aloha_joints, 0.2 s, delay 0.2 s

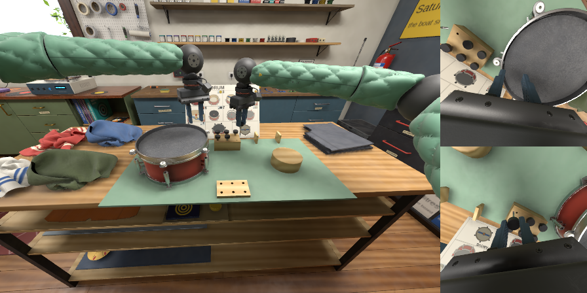R joints 107 34 -94 99 -76 93 -159, 776 -81 152, 0 0 -100, -69 73 0, 24. L joints 120 38 -105 106 113 -88 95, 722 111 190, 0 0 -100, -50 86 0, 35. Torso joints 481. Base. Head 1 32. Camera 153 3 421, 84 1 -54, 2 -100 0
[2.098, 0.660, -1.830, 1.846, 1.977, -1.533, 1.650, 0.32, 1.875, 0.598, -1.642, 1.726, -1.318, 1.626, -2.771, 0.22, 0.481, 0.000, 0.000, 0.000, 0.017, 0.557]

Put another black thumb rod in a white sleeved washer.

[2.083, 0.588, -1.855, 1.785, 1.980, -1.495, 1.835, 0.32, 1.916, 0.737, -1.630, 1.806, -1.294, 1.673, -2.771, 0.00, 0.481, 0.000, 0.000, 0.000, 0.020, 0.557]
